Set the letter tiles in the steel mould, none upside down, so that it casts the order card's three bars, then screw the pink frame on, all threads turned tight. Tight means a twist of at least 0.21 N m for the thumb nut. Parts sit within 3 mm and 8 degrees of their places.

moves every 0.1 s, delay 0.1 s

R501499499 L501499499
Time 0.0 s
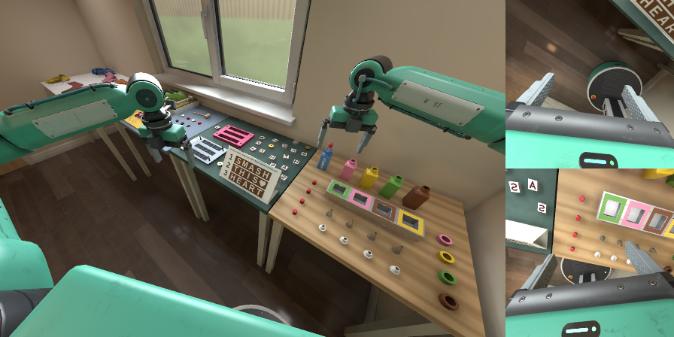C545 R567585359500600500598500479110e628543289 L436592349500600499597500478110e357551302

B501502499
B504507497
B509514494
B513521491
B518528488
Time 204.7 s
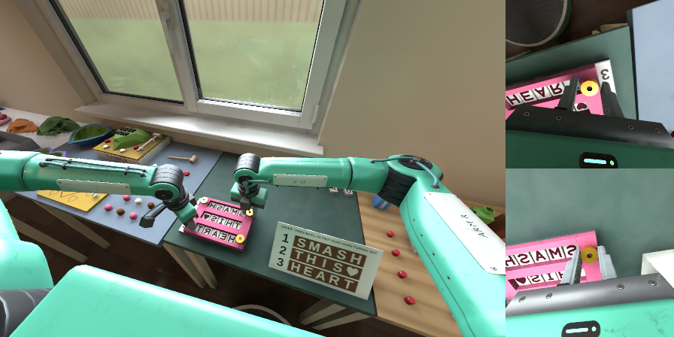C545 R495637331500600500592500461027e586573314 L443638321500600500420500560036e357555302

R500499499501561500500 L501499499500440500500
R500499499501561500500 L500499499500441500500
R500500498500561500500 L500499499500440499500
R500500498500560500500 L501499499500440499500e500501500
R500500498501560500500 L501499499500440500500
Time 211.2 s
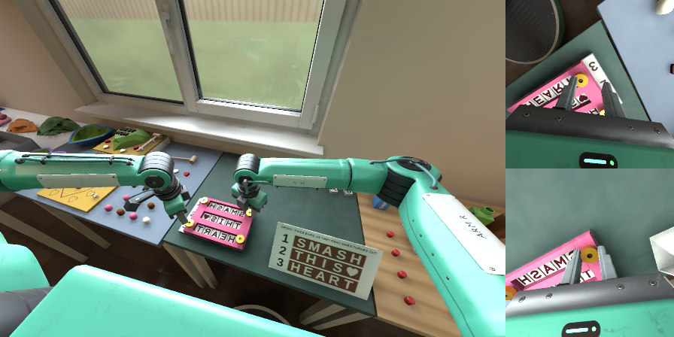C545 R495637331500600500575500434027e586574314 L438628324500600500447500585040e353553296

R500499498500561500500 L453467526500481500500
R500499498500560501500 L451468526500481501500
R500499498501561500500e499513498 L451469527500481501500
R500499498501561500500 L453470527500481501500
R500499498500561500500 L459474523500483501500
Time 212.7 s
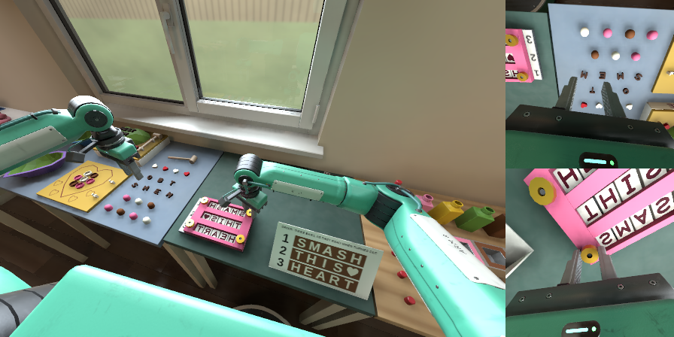C545 R495637331500600500430500572027e585592309 L400603346500600500410500543040e343559273

R499500497500556500500
R499500497500536500500
R499500497500515500500
hold
hold
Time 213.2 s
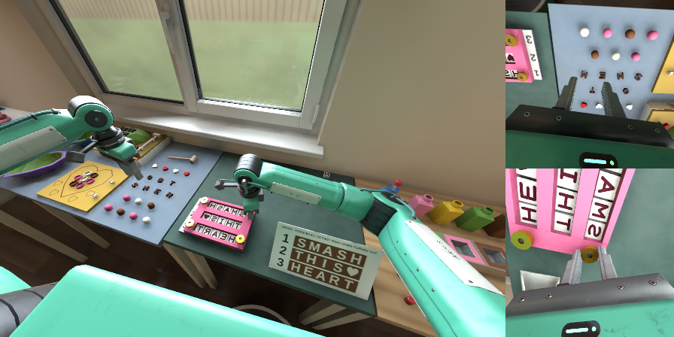C545 R495637331500600500488500599027e584598307 L400603346500600500410500543040e343559273

R499500497500500501510
hold
hold
hold
R501499499500496500500
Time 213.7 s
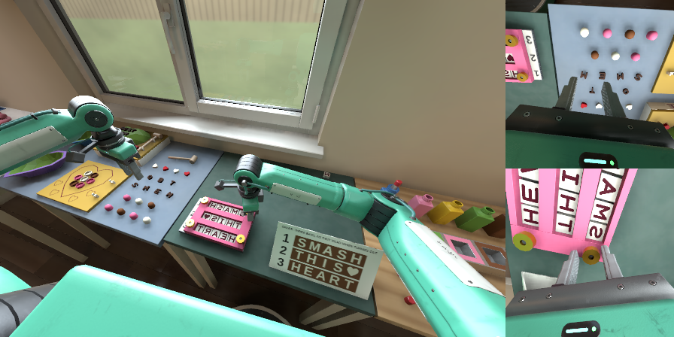C545 R495637331500600500488500599037e584599307 L400603346500600500410500543040e343559273

R501499499500476500500
R501499499500454500500
R501499500500442500500
R501499499499440500500
R501498500500439501500
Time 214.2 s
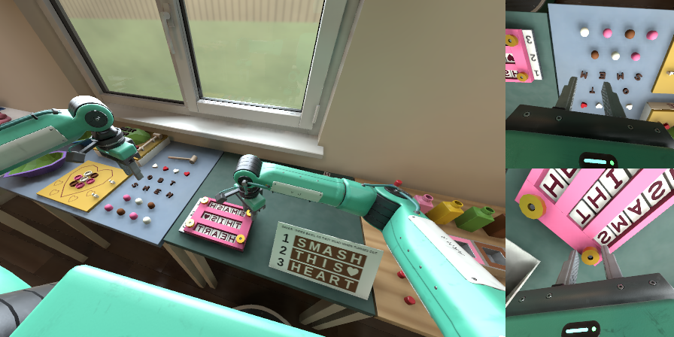C545 R495637331500600500430500571037e585594309 L400603346500600500410500543040e343559273

R500498499500439501500
R501499499500439501500
R500499499500439500500
R501499499500439500500
R500498499500439500500
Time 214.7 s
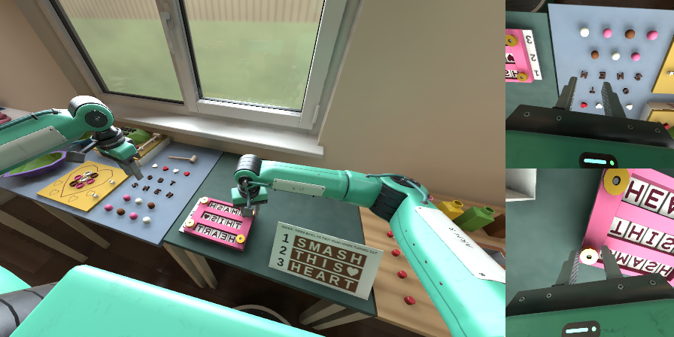C545 R495637331500600500404500471037e586586311 L400603346500600500410500543040e343559273

R501499499499440501500
R501499499499439501500
R501499499500439501500
R500498499500439501500
R500499499500439500500
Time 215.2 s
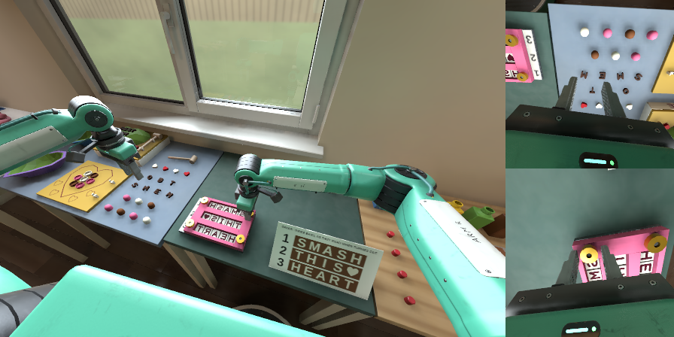C545 R495637331500600500482500402037e587579313 L400603346500600500410500543040e343559273

R500499499500439500500
R501499499500439500500
R501499499500439501500
R501499499499439501500
R501498499500440500500
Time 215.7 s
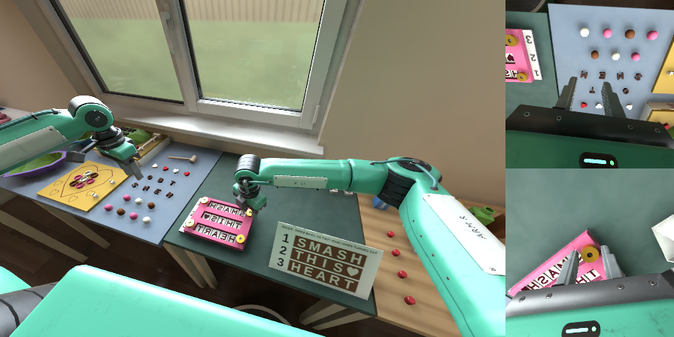C545 R495637331500600500579500439037e586574313 L400603346500600500410500543040e343559273

R500499499500439500500
R500500499500439500500
R501499499500439500500
R501498499500443500500
R501499499500463500500
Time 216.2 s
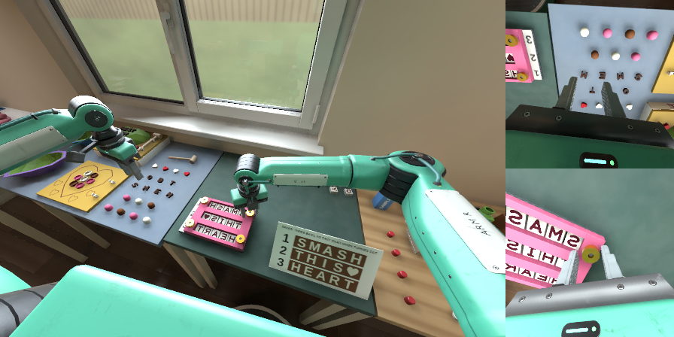C545 R495637331500600500591500541037e586570314 L400603346500600500410500543040e343559273

hold
hold
hold
R501499499500500500480
hold
hold
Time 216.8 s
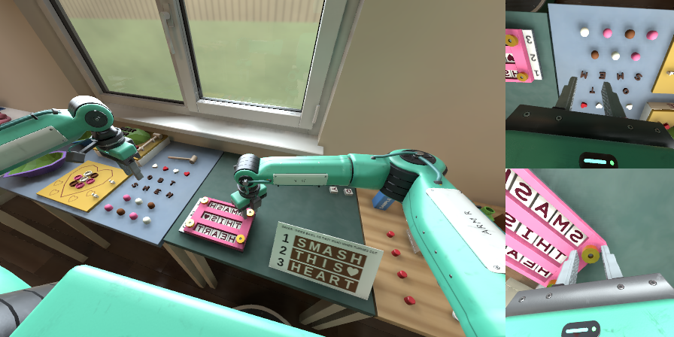C545 R495637331500600500580500560034e586569314 L400603346500600500410500543040e343559273

hold
R499499498500512501500
R499499498500534500500
R500499498500551500500
R499499498500557500500
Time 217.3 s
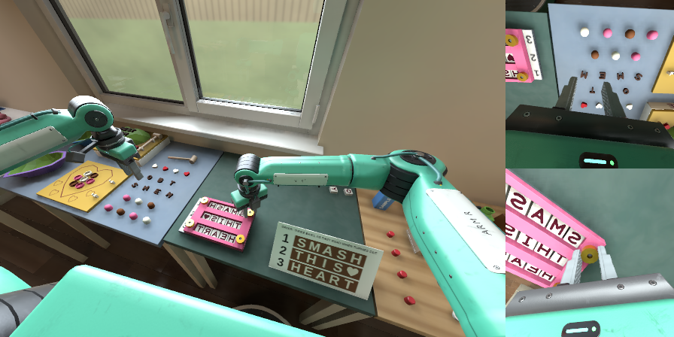C545 R495637331500600500591500543027e586570314 L400603346500600500410500543040e343559273

R499499498500558500500
R499499498501558500500
R499499498501558500500
R499499498500558500500
R499499498500558501500e500513498
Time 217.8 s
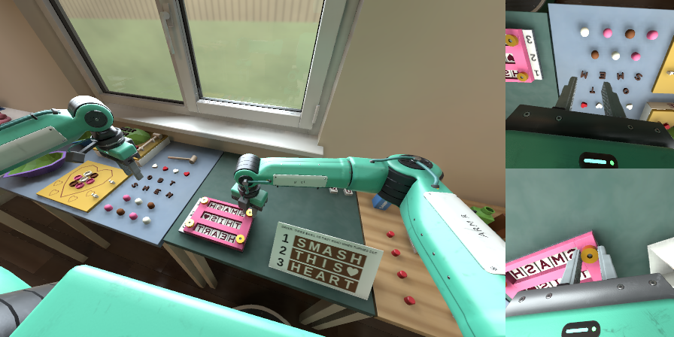C545 R495637331501600500584500445027e586573314 L400603346500600500410500543040e343559273

R499499498500558501500
R499500498500558500500
R499500498501558500500
R499500498501558500500
R499500498501558500500
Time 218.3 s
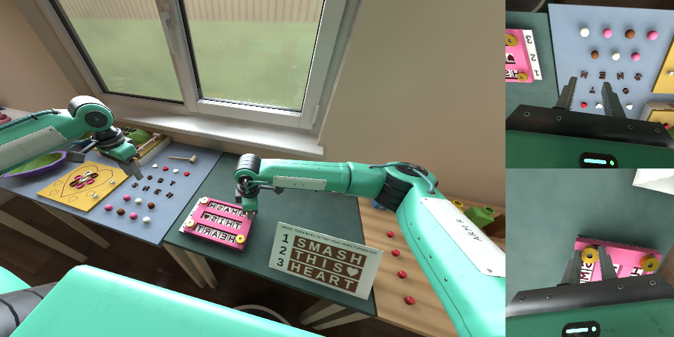C545 R495637331501600500496500400027e586578313 L400604346500600500410500543040e343559273

R499500498501557500500
R499500498501557500500
R499500498501558500500
R499500498500558500500
R499500498500558500500
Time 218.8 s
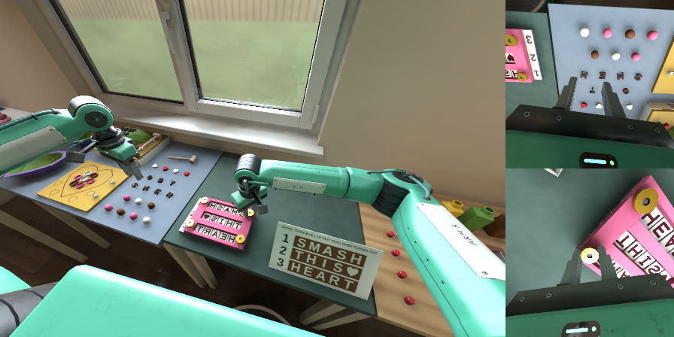C545 R495637331500600500413500451027e586583312 L400604346500600500410500543040e343559273

R499500498501558500500e497517496
R499500498501558500500
R500500498500558500500
R500500498500558500500
R500500499500559500500
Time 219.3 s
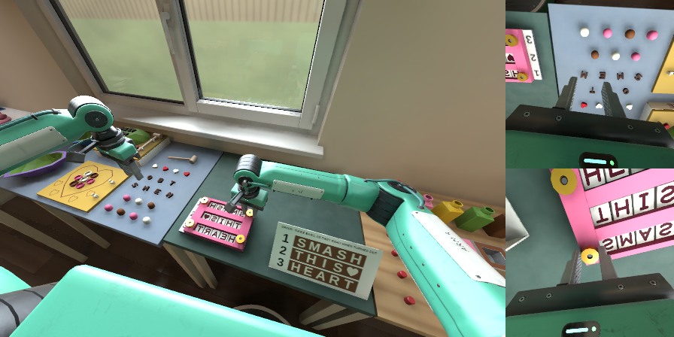C545 R495637331500600500412500548028e586591310 L400604346500600500410500543040e343559273

R501500499500546500500
R501500499500524499500
hold
hold
hold
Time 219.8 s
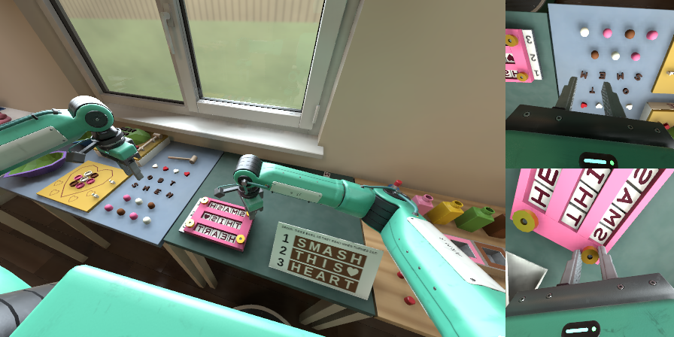C545 R495637331500600500457500590027e584595309 L400604346500600500410500543040e343559273

R501500498500501500510
hold
hold
hold
R501495499
R500488499
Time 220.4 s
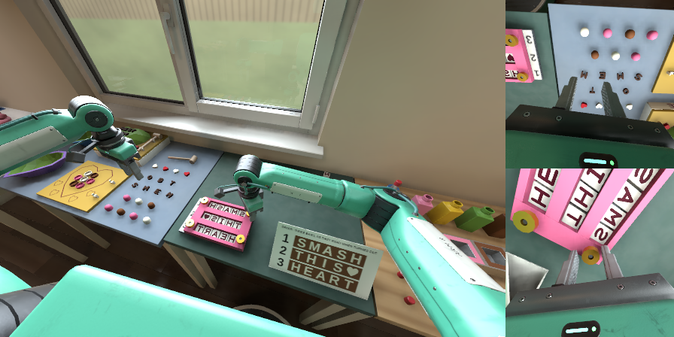C545 R495638331500600500458500591037e584596308 L400604346500600500410500543040e343559273

R505478499e505486504
R513470497500499501503e514471506
R525464494e526465503
R536460491500500500500e537460498
R543458490e542459493
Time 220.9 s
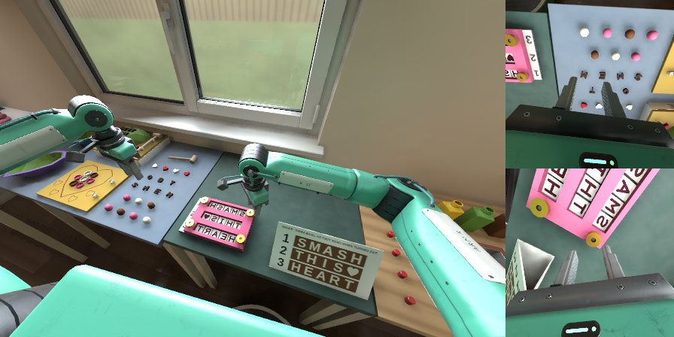C545 R500626330500600500457500590040e591585310 L401603346500600500410500543040e343559273

R546457490e543454489
R542462490e539464486
R536468492e531474486
R526477494e524477488
R518484496e517478491
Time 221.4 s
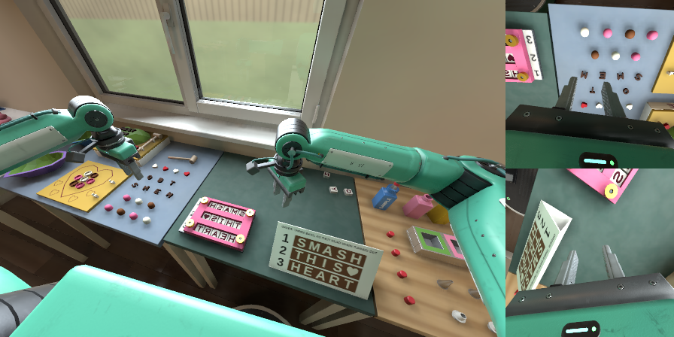C545 R521607326500600500457500591040e611566304 L400603346500600500410500543040e343559273

R510491497500500500500e510485494
hold
hold
hold
hold
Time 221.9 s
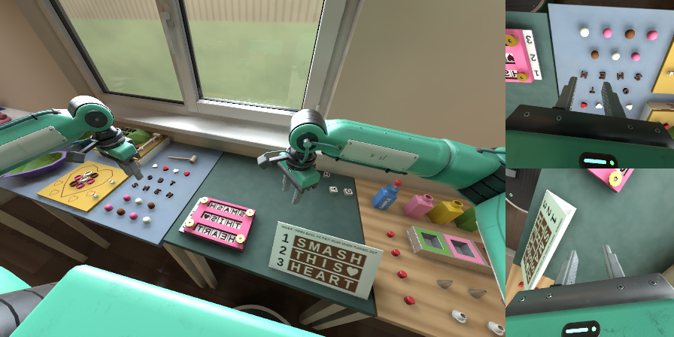C545 R525603325500600500458500591040e615560302 L400604346500600500410500543040e343559273

R501499498
hold
hold
hold
hold
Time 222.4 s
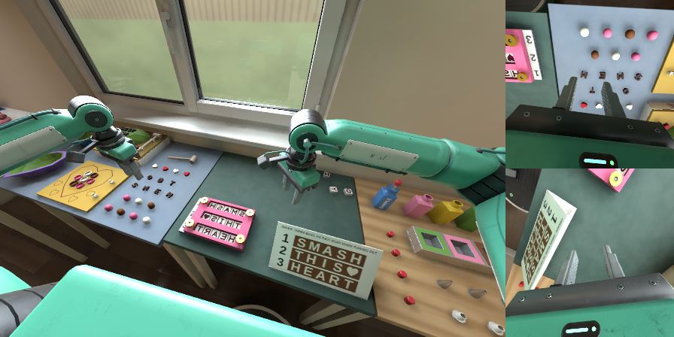C545 R526603325500600500458500591040e615560302 L400604346500600500410500543040e343559273

hold
hold
hold
hold
hold
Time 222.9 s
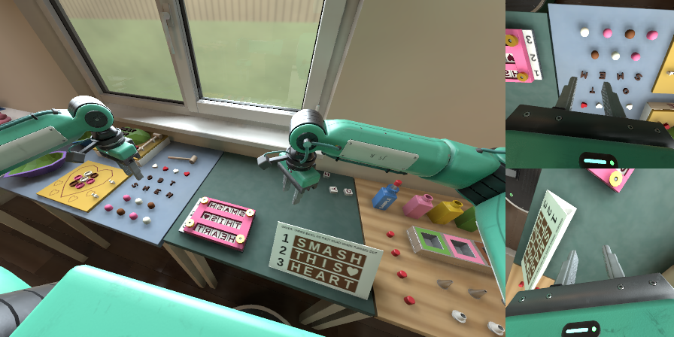C545 R526603325500600500458500591040e615560302 L400604346500600500410500543040e343559273

done
